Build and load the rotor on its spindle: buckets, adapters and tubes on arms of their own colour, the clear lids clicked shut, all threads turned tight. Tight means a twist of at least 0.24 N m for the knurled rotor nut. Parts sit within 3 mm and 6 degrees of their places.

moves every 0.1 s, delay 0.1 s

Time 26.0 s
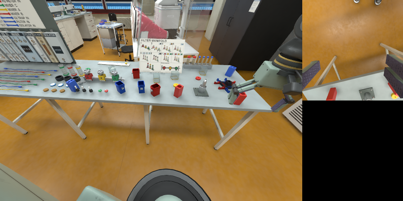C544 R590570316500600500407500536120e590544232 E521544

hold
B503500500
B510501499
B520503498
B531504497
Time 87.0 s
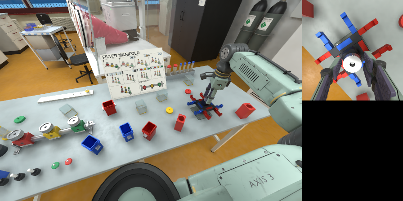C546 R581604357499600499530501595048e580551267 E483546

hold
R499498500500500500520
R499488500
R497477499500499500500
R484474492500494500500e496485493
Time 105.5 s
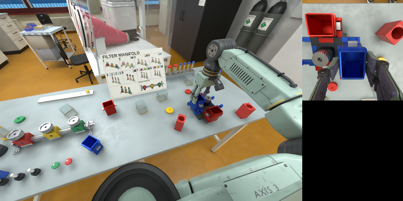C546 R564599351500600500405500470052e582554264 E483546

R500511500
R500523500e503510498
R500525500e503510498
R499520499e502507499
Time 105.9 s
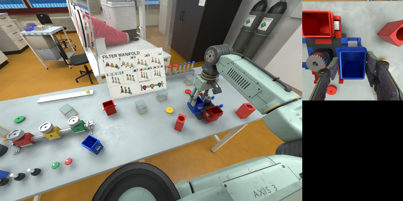C546 R564605351500600500405500470052e583557264 E483546

R500515499
R500511500
R500505500
hold
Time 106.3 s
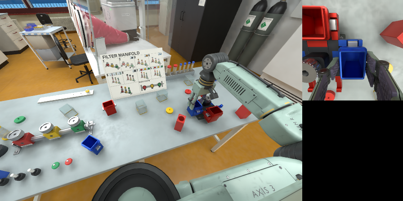C546 R564611351500600500405500470052e583560263 E483546

hold
R500501500499500500515
hold
hold
R500500500
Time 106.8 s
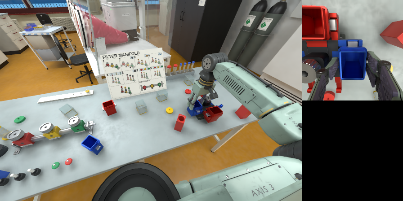C546 R564611351500600500405500470060e583560264 E483546

hold
hold
R500493500500500500514
R500480500
R494467500
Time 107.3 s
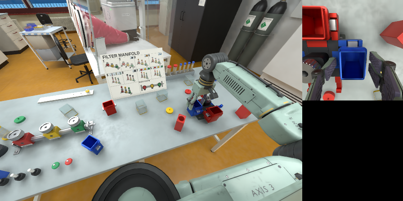C546 R564611351500600499405500470067e583560264 E483546

R485460501500499500500e493478505
R471463502500498500500e491476509
R456477502500498500500e491482514
R446491503500498500500e492489518
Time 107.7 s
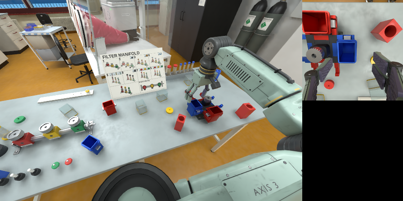C546 R557596352500600500405500469081e581551266 E483546

R443499503500498500500e492493521
R443503503500497500500e490494524
R443504503500497501500e489495526
R443505503500497501500e487495528
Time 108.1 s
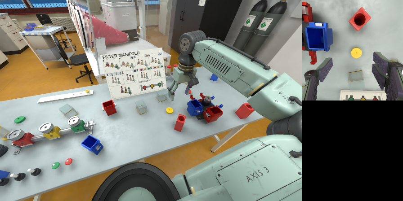C546 R534594353501600500406501466081e577548274 E483546

R445504503500497501500e485495529
R443505503500497500500e482495532
R443505503500497501500e479495533
R444504502500497501500e477495533
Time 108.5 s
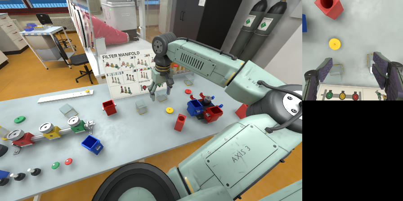C546 R510596354501600500408501462081e570545287 E483546

R444504503500497501500e476504537
R444504503500496500500e474512540
R444505503500497501500e470509538
R444504503500497501500e466501533
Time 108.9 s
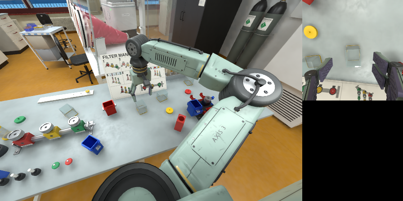C546 R486598355501600500409500458081e559546303 E483546

R444504503500497500500e462497531
R444504503501497500500e460498529
R443505503501497501500e458499527
R446507503500498501500e458501524
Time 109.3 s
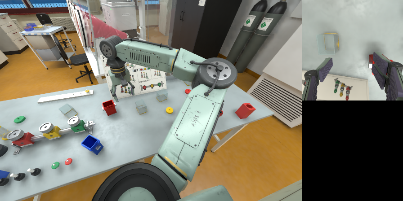C546 R462599356501600500411501454081e543546317 E483546

R448512503500498501500e458504522
R457517502
R472521501
R487518501
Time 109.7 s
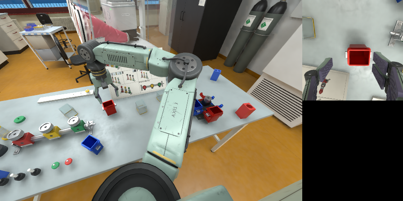C546 R440604357500600499413500451081e525547326 E483546

hold
R500501500
hold
R500500500
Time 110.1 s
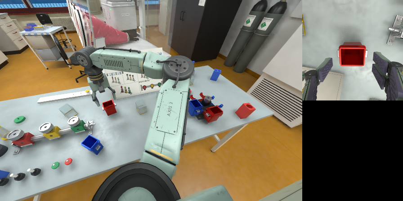C546 R437609357500600500413500451081e523549328 E483546

hold
hold
R501512500
R501523500
R501525500e501510503
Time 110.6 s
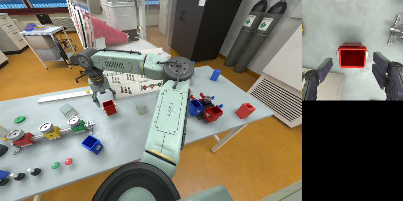C546 R437612357500600500413500451081e523550328 E483546

R500519500e499505502
R500510499
hold
hold
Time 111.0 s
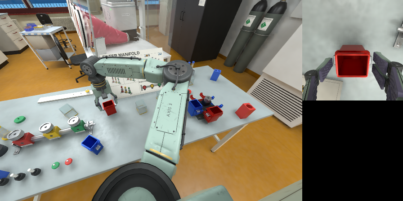C546 R437619357500600500413500451081e523554329 E483546

R500500500
R500500500500500500460
R500500500500500500460
R500500500500500500460
R500500500500500500460
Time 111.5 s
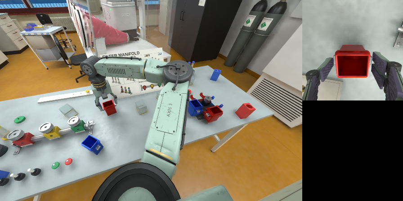C546 R437619357500600500413500451075e524554329 E483546

R500500500500500500460
R500500500500500500490
R500500500500500500490
R500500500500500500490
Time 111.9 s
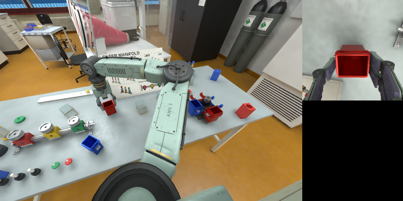C546 R437619357500600500413500451064e524554329 E483546

R500498500
R500490500
R501478500
R503463500500501500500
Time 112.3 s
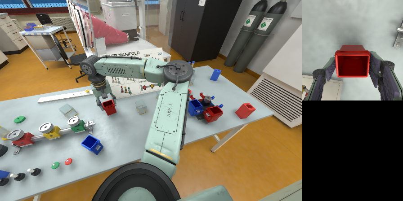C546 R437617357500600500413500451064e524553329 E483546

R506452501e501478492
R511448502500501500500e504474489
R518448502500502500500e508476487
R529454503e516481485
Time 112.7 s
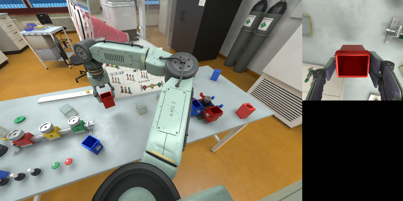C546 R440599357500600500412500452064e525545326 E483546

R538463505500502500500e523486483
R546476506e530493482
R552487506500502499500e534499481
R555494506500502499500e535503480
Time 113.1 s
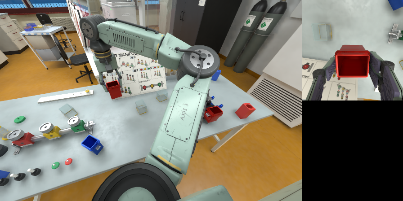C546 R452584359499600500411499455064e535539318 E483546

R555497506499502499500e533504479
R556498507499503500500e532505478
R556498507500503500500e530506478
R555498507e528506477
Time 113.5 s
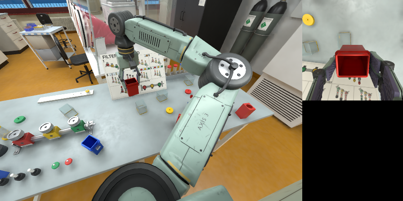C546 R479581362499600500409499458064e550541309 E483546

R554498506500502499500e524506478
R556498506500503499500e522506479
R557498507500503500500e520506480
R555498507500502500500e517505481
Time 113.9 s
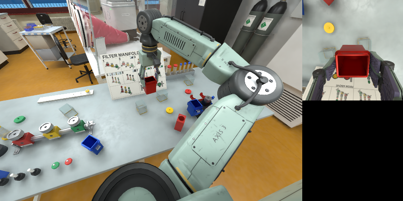C546 R502580365500600500408500461064e561544300 E483546

R555498506500502499500e515505482
R555498506500503499500e513505484
R555498506e511504486
R556498507500502500500e509503488
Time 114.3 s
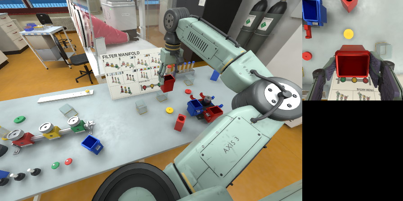C546 R526580368499600500407499464064e568546292 E483546

R556498507500502500500e507503490
R554498507500503499500e504501493
R555498506e503502495
R555500507501502499500e502502499
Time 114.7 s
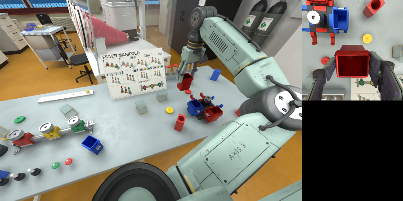C546 R549579371499600499406499467064e571548288 E483546

R554504507e502504500
R545517506500502499500e503509499
R531529504e506516498
R516532502e507517497
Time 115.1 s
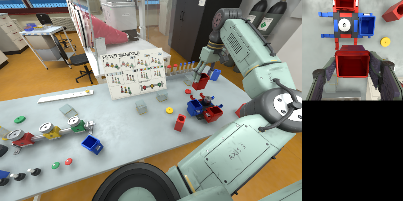C546 R569580373499600500405499469064e572550288 E483546

R505526501e506513496
R500516501e503507497
R499505500
hold
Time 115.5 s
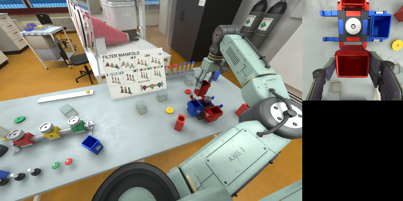C546 R576593374500600499405500470064e574556287 E483546

hold
hold
R500505501
R500510501
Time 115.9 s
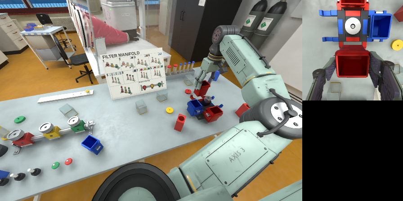C546 R575593374500600500405500470064e574556287 E483546

R499511500501500501500
R500508500
R500507500
R500506500
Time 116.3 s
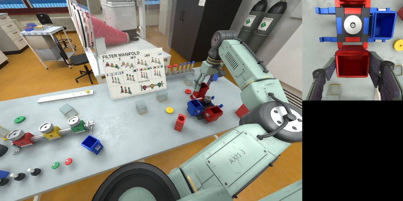C546 R575598374499600500405499470064e575558286 E483546

R500504500
hold
hold
hold
R500511500
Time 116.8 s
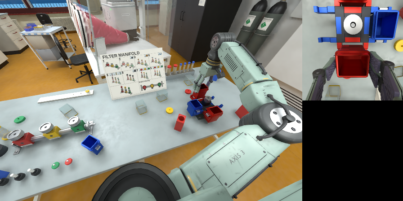C546 R575599374499600500405499470064e576559286 E483546

R500522500
R500526500e504512496
R499520500e503508496
R500514499e502505498
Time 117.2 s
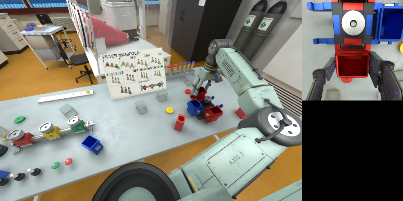C546 R575607374499600500405499470064e577563285 E483546

R500511499
R500506500
hold
hold
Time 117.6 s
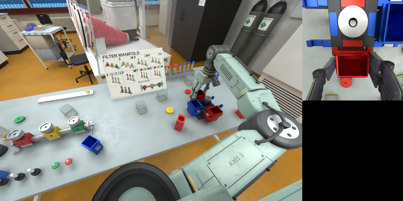C546 R575611374499600500405499470064e577565284 E483546

R500502500500500500515
hold
hold
hold
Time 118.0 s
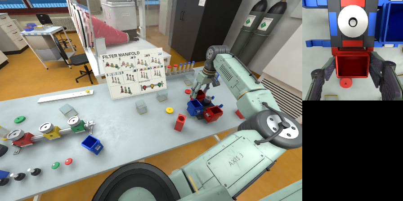C546 R575612374499600500405499470067e577565284 E483546

hold
hold
R500493500500500500490
R500480500
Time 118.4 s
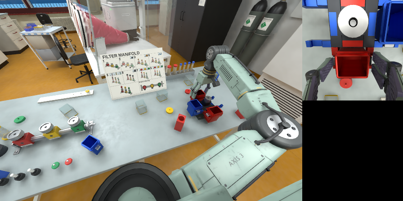C546 R575612374499600500405499470079e577565284 E483546

R495468498
R487460494500498500500e496477499
R475464487500496500500e499478492
R463477480500495499500e501476484
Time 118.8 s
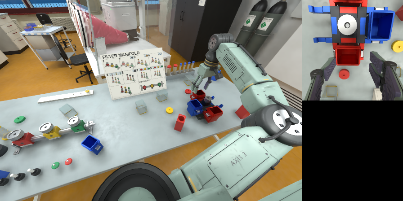C546 R572598372499600501405500468069e576560284 E483546

R454491476500494500500e502480482
R450498474499493500500e503489484
R450502474499492501500e503497489
R449503474499492501500e503499491
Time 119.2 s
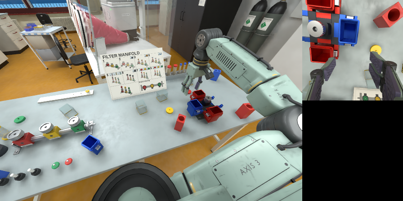C546 R552594362501600501409501459069e577552277 E483546

R450504474499492501500e501499496
R449503474500491501500e500499499
R450503474500491501500e499499501
R449503474499490501500e497498506
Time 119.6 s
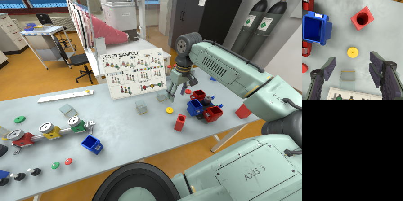C546 R532595351501600501414501449069e578551275 E483546

R448504474499490501500e496497509
R450503475499490501500e494496512
R450503474499490501500e492495515
R449503474499490501500e491501522
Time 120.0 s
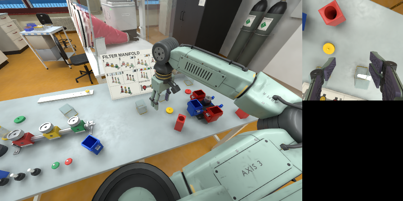C546 R511596340500600500423500437069e576549278 E483546

R449503474500490501500e489503526
R449504474500490501500e485499528
R449504474500490501500e481492528
R450503474499490501500e476489530
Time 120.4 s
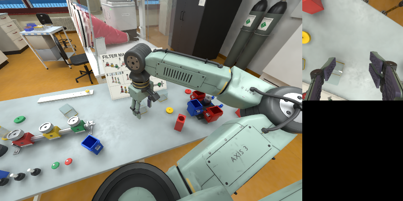C546 R489598329500600501432501426069e571548288 E483546

R450503474499490501500e472491533
R450503475500491501500e469496537
R450503475500492501500e464505543
R449503474499492501500e457508545
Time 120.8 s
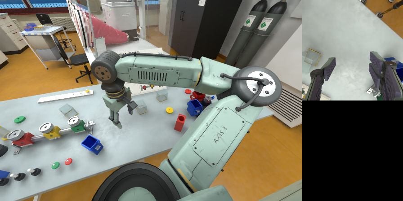C546 R468599318500600501443501418069e559544301 E483546

R450503475499492501500
R450503474500493501500e448501536
R452505475500494500500e445505534
R452511476499494501500
